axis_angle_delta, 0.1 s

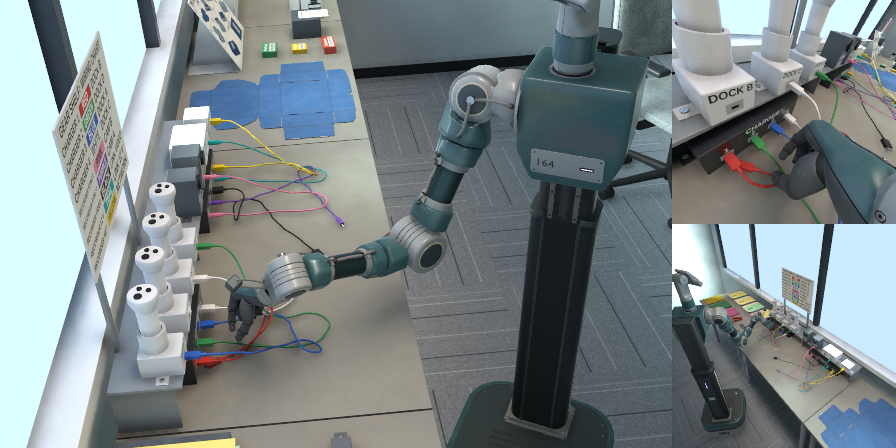R 438 -546 63, 30 -23 -93, -60 -80 0, 8, tips 15 30 124, 16 63 126, 6 44 74, -10 40 66, -22 39 58. Base. Camera 1439 216 1168, -73 -38 -57, -43 90 -5

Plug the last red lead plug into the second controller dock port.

position: 0.1 0.0 -0.2; rotation: 0.14 0.78 0.61 0.4; gripper: 0.8; thumb: 0.0 0.1 0.1; index: -0.1 0.0 0.0; middle: 0.0 0.0 0.0; ring: 0.0 0.0 0.0; little: 0.0 0.0 0.0
base: 0.0 0.0 0.0
